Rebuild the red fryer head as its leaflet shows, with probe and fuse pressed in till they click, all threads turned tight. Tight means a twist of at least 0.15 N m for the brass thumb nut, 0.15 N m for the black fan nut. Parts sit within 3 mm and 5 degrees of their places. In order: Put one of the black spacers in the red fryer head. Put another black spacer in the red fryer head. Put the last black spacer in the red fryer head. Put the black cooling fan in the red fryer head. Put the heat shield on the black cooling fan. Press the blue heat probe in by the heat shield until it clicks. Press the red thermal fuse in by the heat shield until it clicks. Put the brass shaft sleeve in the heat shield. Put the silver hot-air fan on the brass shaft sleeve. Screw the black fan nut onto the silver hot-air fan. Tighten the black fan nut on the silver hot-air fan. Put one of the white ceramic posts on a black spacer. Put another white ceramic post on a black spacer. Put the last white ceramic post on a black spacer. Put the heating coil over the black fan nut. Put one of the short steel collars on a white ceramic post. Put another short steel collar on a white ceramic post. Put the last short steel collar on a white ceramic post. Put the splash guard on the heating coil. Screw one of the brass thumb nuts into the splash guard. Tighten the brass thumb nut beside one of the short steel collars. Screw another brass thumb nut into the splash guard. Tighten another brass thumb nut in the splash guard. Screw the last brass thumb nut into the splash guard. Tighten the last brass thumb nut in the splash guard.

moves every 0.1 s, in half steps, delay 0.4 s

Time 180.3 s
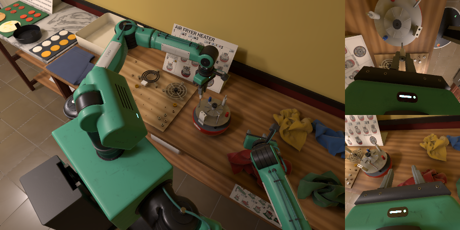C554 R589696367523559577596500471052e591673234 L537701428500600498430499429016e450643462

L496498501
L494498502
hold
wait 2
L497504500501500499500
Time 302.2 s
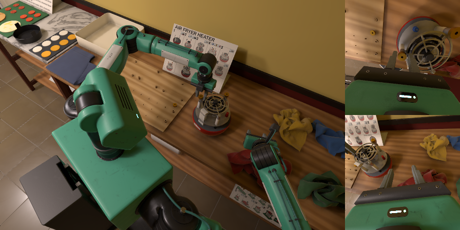C554 R589696367523559577596500471052e591673234 L537710429500600500595500470031e450648463

L497498500500394500500e501494499
L497498500500432500500
L497498500501474499500
hold
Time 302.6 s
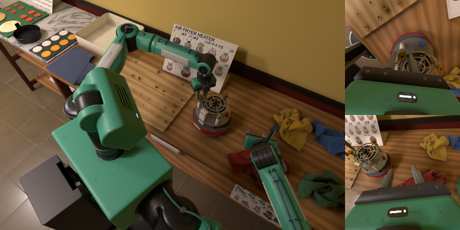C554 R589696367523559577596500471052e591673234 L537710429500600501586500550031e450647462

L497498500499500499469
hold
hold
hold
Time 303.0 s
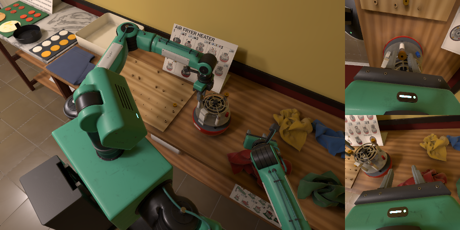C554 R589696367523559577596500471052e591673234 L537710429500600501559499581031e450646462

L499498501500508500500
L499498501500546500500
L499498501500588500500e503506500
L499498501500610500500
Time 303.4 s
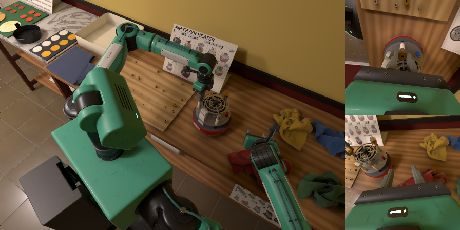C554 R589696367523559577596500471052e591673234 L537710428500600500559500581024e450646462

L499498501500616500500
L499500501500616500500e503510500
L499500501500616500500
L499500501500614500500
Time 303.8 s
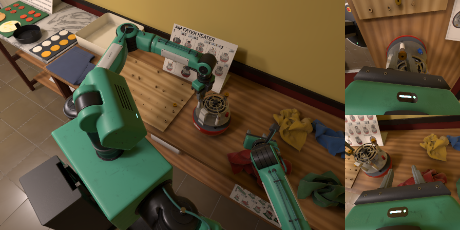C554 R589696367523559577596500471052e591673234 L537710428500600500587500550024e450647463

L499500501500614500500e503510500
L499500501500616500500
L500500500501616499500e504504499
L500500500501616499500
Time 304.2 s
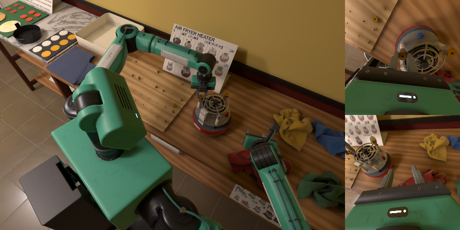C554 R589696367523559577596500471052e591673234 L536710428501600500595499469024e450650463

L500500500500616500500
L500500500500616500500e509508498
L500500500501616499500
L500500500501616499500
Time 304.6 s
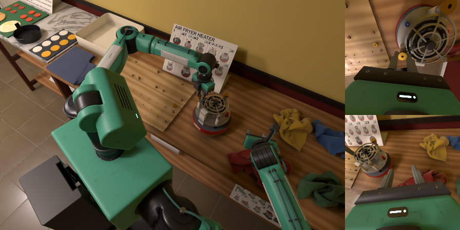C554 R589696367523559577596500471052e591673234 L536710428501600499542499409024e450651463

L500500500500616500500e504504499
L500500500501614499500
L500500500501614499500
L499500499500616500500
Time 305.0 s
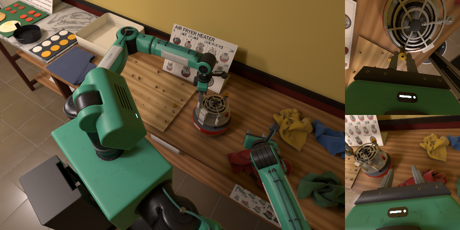C554 R589696367523559577596500471052e591673234 L536710429500600499461499408024e450653463

L499500499500616500500e504502499
L499500499500616500500
L499500499500614500500
L499500499500614500500e504506499
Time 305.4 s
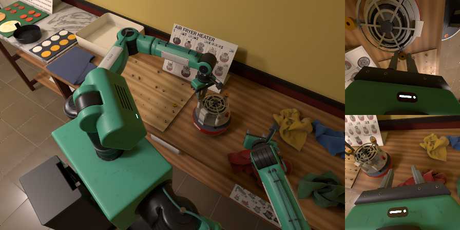C554 R589696367523559577596500471052e591674234 L536710429499600499406499466024e450654463

L499500499500614500500
L499500499500614500500
L497500500500614500500e504506499
L497500500500614500500
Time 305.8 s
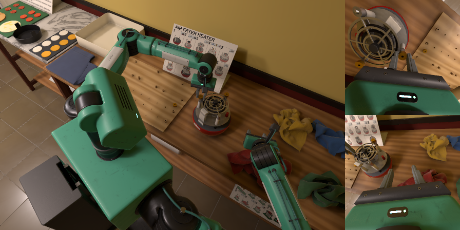C554 R589696367523559577596500471052e591673234 L537710429499600500412499547024e450654463

L497500500500606500500
L497500500500568500500
L497500500500526500500
hold
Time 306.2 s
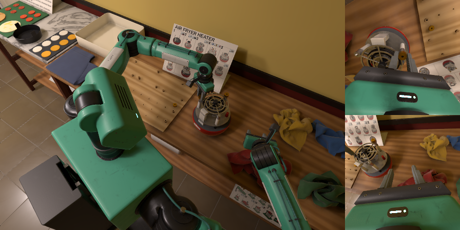C554 R589696367523559577596500471052e591673234 L537710429499600500475499597024e450655463

hold
L497500500500500500510
L497500500500500500507
hold
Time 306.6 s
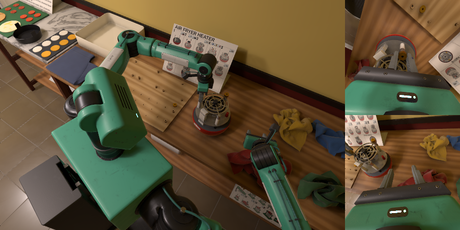C554 R589696367523559577596500471052e591673234 L537710428500600501516500599024e450656463

hold
L497498500500492500500e506494498
L497498500500454500500e506494498
L497496500501412499500
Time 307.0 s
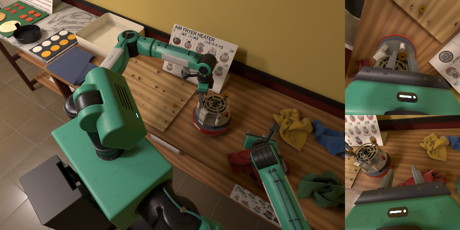C554 R589696367523559577596500471052e591673234 L537711429500600500516500599031e450656463

L497498500501390499500e506494498
L497498500500386500500
L499498499499386499500
L497498500499386499500e500500500
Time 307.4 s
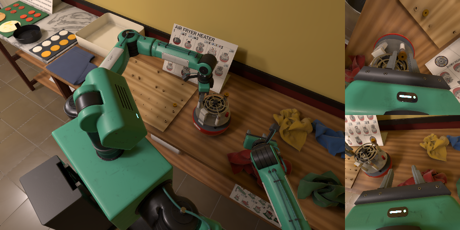C554 R589696367523559577596500471052e591673234 L537711429499600501484499599031e450655463

L497500500500386500500
L497498500500386500500
L497500500500388500500e500498500
L497498500500388500500
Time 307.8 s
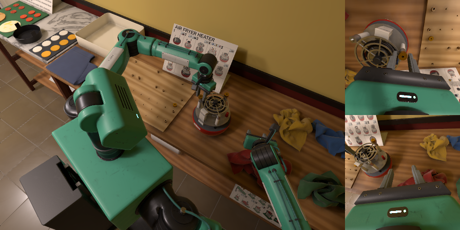C554 R589696367523559577596500471052e591673234 L537711428499600500416500554031e450654463

L497498500500386500500e501490499
L497498500500386500500
L497498500500386500500
L499498499500386500500
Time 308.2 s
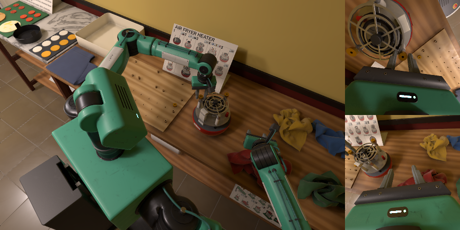C554 R589696367523559577596500471052e591673234 L537711429499600499403499476031e450654463

L497498500501386499500e500496500
L497498500501386499500
L497498500499386499500e501490499
L497500500499386499500
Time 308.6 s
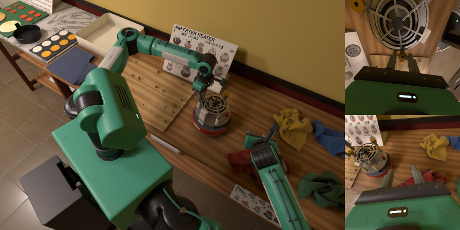C554 R589696367523559577596500471052e591674234 L537711428500600499453499412031e450653463

L497498500500386500500
L497498500500388500500e501492499
L497498500499388499500
L497498500499386499500
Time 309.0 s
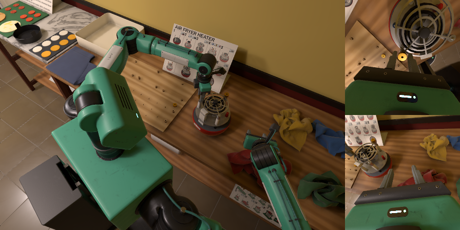C554 R589696367523559577596500471052e591673234 L537711429501600500533499406031e450651463

L497498500500386500500e506496498
L497498500500386500500
L499498499500386500500e501490499
L497500500500386500500
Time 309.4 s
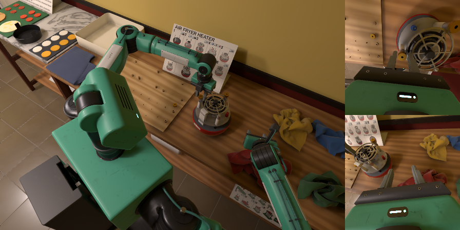C554 R589696367523559577596500471052e591673234 L537711429501600500592499461031e450650463

L497498500501386499500
L497498500501394499500e501494499
L497498500499432499500
hold
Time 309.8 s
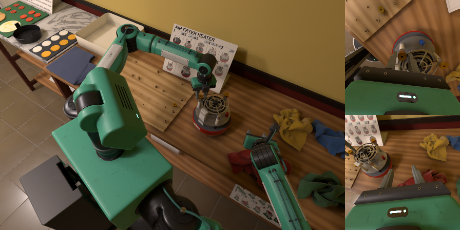C554 R589696367523559577596500471052e591673234 L537711429500600500591500541031e450648463

L497498500500496500500
L497498500500500500469
hold
hold
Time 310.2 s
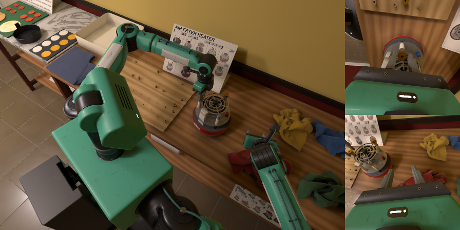C554 R589696367523559577596500471052e591673234 L537711429500600500559500580031e450647463

hold
L499498501501508499500
L499498501501546499500
L499498501501588499500e499504501
L499500501500610500500
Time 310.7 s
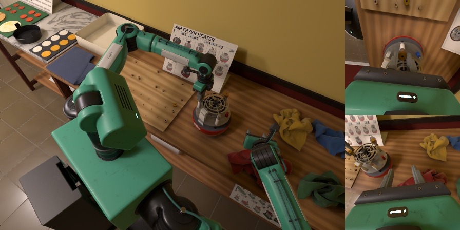C554 R589696367523559577596500471052e591673234 L537710428500600500559500580023e450647462

L499500501500614500500
L499500501500616500500e499508501
L499500501500616500500
L499500501500616500500
